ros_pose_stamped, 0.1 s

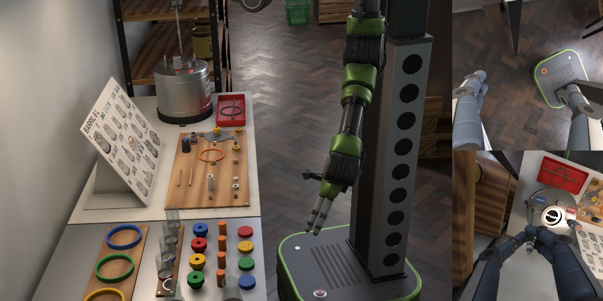R 506 -579 414, 1 -3 -100, -19 98 -3, 0, tips 0 -7 145, 12 4 146, -12 4 146. L 240 339 12, 21 -27 -94, -52 -84 12, 126, tips 0 75 145, 12 -74 147, -12 -74 147. Base. Camera 670 1498 868, -14 -87 -47, -98 19 -6
right_pose: {position: {x: 0.5062, y: -0.5793, z: 0.4138}, orientation: {x: -0.095, y: 0.995, z: -0.016, w: 0.001}}
right_gripper: {position: 0.0000}
right_thumb: {thumb_x: 0.0000, thumb_y: -0.0073, thumb_z: 0.1453}
right_index: {index_x: 0.0115, index_y: 0.0040, index_z: 0.1463}
right_middle: {middle_x: -0.0115, middle_y: 0.0042, middle_z: 0.1463}
left_pose: {position: {x: 0.2401, y: 0.3390, z: 0.0120}, orientation: {x: 0.950, y: -0.261, z: 0.140, w: 0.103}}
left_gripper: {position: 0.1261}
left_thumb: {thumb_x: 0.0000, thumb_y: 0.0752, thumb_z: 0.1454}
left_index: {index_x: 0.0115, index_y: -0.0741, index_z: 0.1465}
left_middle: {middle_x: -0.0115, middle_y: -0.0741, middle_z: 0.1465}
base: {forward: 0.0000, left: 0.0000, turn_left: 0.000}

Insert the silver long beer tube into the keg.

right_pose: {position: {x: 0.5061, y: -0.5795, z: 0.4093}, orientation: {x: -0.095, y: 0.995, z: -0.016, w: 0.001}}
right_thumb: {thumb_x: 0.0000, thumb_y: -0.0073, thumb_z: 0.1443}
right_index: {index_x: 0.0115, index_y: 0.0032, index_z: 0.1460}
right_middle: {middle_x: -0.0115, middle_y: 0.0045, middle_z: 0.1458}
left_pose: {position: {x: 0.2402, y: 0.3390, z: 0.0119}, orientation: {x: 0.950, y: -0.261, z: 0.140, w: 0.103}}
